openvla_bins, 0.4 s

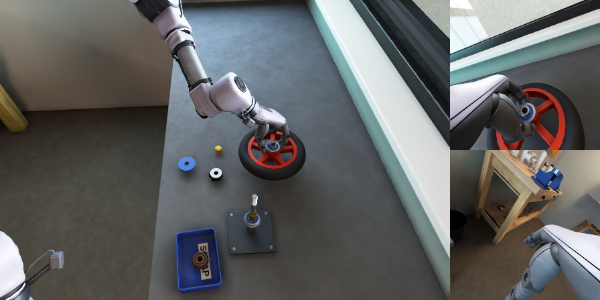R -313 366 551, 1 63 77, 34 73 -60, 96, tips 15 -12 123, 26 105 124, 5 106 125, -16 106 122, -40 102 103. L 136 -9 850, 11 80 59, -93 30 -23, 38, tips 14 -20 124, 23 -73 125, 5 -73 125, -12 -41 57, -27 -39 52. Base. Camera 735, -1 -63 -77

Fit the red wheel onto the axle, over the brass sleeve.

128 128 128 128 128 128 255 128 128 128 128 128 128 128 128 128 128 128 128 128 128 128 121 99 65 128 132 134 62 128 128 128 128 128 128 128 128 129 128 127 127 128 128 128 128 128 128
